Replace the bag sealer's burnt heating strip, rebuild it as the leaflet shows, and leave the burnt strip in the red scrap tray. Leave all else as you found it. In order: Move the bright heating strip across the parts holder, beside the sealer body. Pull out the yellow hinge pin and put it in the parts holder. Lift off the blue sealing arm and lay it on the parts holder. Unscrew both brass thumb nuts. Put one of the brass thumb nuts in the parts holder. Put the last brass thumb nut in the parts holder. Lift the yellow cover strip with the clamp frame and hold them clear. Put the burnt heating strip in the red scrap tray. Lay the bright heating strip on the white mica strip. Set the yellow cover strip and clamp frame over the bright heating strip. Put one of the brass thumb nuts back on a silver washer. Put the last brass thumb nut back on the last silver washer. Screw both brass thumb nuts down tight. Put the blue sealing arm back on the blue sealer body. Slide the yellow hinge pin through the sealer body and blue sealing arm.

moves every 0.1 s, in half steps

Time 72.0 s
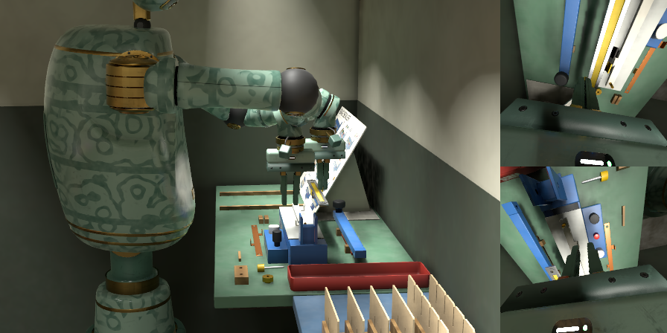C512 R527620692499600500400499497016e525544621 L550622738500600500400500497001e493576782

R516520545 L510498520
R512518535 L506498513
R511514525 L504498507
R506508516
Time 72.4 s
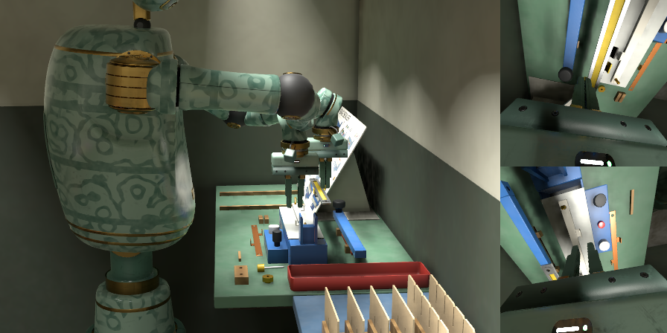C512 R529623699499600500400499497016e524547630 L552622740500600500400500497001e493576782

R501504507
L499498499
hold
R500498500
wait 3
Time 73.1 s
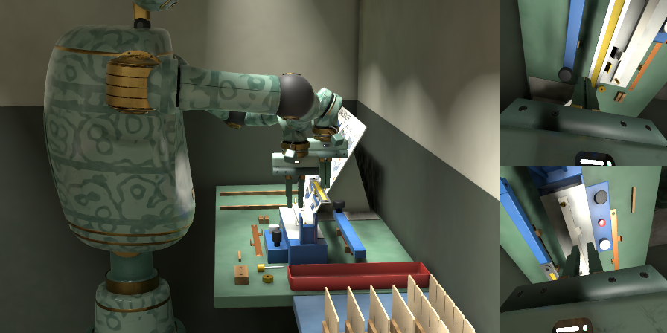C512 R530623700500600500400500497016e523548631 L552622740500600500400500497001e493576782

R499498499504500499500
R496498498510500499500
R495498497514500501500
R495498497517500501500
